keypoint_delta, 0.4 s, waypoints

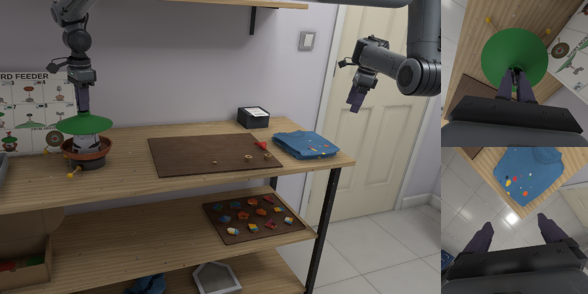R 514 344 1239, -15 99 5, 20 -2 98, 94. L -426 365 1095, 0 100 0, -67 0 75, 16. Base. Camera 576, 3 40 91, 100 -7 0

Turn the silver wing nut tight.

R500500500 L500500500521500492482500507
